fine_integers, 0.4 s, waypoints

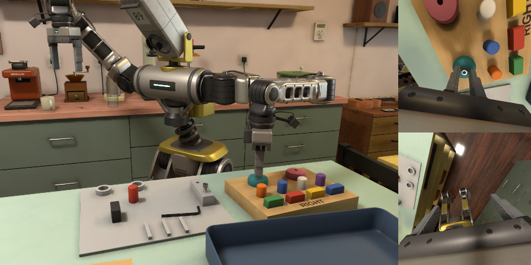R 358 -186 324, 0 0 -100, 0 -100 0, 110. L 235 438 76, 0 0 -100, 90 44 0, 21. Base. Camera 1003 766 408, -80 -54 -27, -56 83 1
35848,-18559,32351,-31402,5,3,11000,23512,43841,7610,16568,26638,14,2089,0,0,0

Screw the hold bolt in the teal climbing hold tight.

35844,-18554,32345,-31404,4,3,11000,23500,43837,7587,16662,26579,13,0,-3,0,0
